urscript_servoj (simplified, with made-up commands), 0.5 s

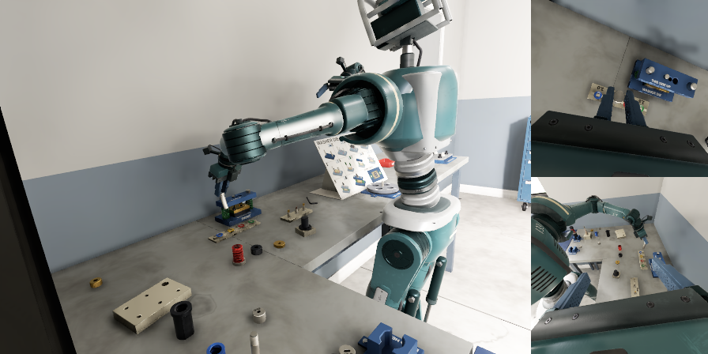R joints 57 36 -12 117 -65 91 -24, 358 -105 466, -5 90 -44, 99 11 11, 110. L joints 67 70 -76 105 -118 62 48, 522 359 164, 47 1 -88, 12 -99 6, 20. Torso joints 496. Base. Camera -344 925 461, 72 -65 -24, -69 -72 -8
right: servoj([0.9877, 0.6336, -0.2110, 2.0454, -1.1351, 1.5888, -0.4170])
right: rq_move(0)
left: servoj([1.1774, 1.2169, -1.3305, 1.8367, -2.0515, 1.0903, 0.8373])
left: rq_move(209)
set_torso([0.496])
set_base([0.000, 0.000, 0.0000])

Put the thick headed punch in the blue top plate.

right: servoj([0.9843, 0.6342, -0.2102, 2.0475, -1.1356, 1.5879, -0.4182])
left: servoj([1.2220, 1.0322, -1.3648, 1.7595, -2.0200, 0.8646, 0.4487])
left: rq_move(255)
set_torso([0.497])
set_base([0.000, 0.000, -0.0001])
